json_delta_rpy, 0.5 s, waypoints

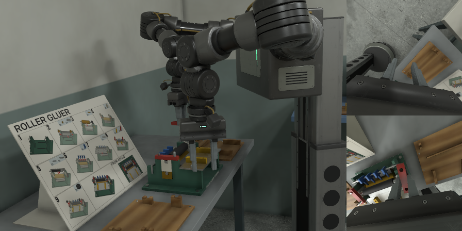R 364 -142 177, 0 0 -100, -63 -78 0, 17. L 390 401 187, 0 0 -100, 100 -9 0, 38. Base. Camera 570 1337 527, -12 -97 -21, -99 13 -7

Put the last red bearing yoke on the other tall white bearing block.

{"right": {"position": {"x": -12.4, "y": 39.9, "z": -19.5}, "rotation": {"roll": 0.3, "pitch": 0.2, "yaw": 9.2}, "grip": 0.07}, "left": {"position": {"x": 0.1, "y": -0.5, "z": 0.6}, "rotation": {"roll": 0.3, "pitch": 0.1, "yaw": -0.3}}, "base": {"forward": 0.0, "left": 0.0, "turn_left": 0.1}}
